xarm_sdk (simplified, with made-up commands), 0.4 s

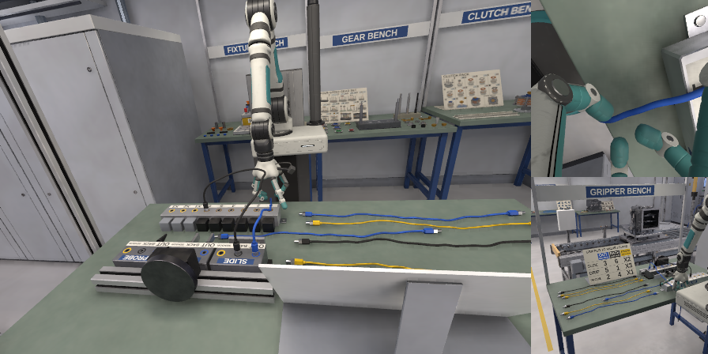R 368 -21 35, 5 1 -100, 20 -98 0, 30, tips 0 -23 133, 113 -37 129, 14 19 133, -13 18 132, -113 -36 129. Base. Camera 1152 87 473, -90 -14 -41, -10 99 -11
arm.set_servo_cartesian([367.9, -21.5, 35.4, -179.8, -3.0, 11.3])
arm.set_gripper_position(159)
arm.move_thumb(0.0, -22.8, 132.6)
arm.move_index(112.9, -36.8, 129.1)
arm.move_middle(13.9, 18.6, 132.7)
arm.move_ring(-13.3, 18.2, 132.4)
arm.move_little(-112.7, -36.4, 129.1)
base.move(0.0, 0.0, 0.0)

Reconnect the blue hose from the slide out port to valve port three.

arm.set_servo_cartesian([366.3, -21.7, 30.8, -180.3, -2.1, 17.4])
arm.set_gripper_position(155)
arm.move_thumb(0.0, -21.8, 132.7)
arm.move_index(112.9, -36.9, 129.1)
arm.move_middle(12.9, 17.6, 132.7)
arm.move_ring(-13.1, 18.1, 132.5)
arm.move_little(-112.5, -36.9, 129.2)
base.move(-0.1, -0.1, 0.0)
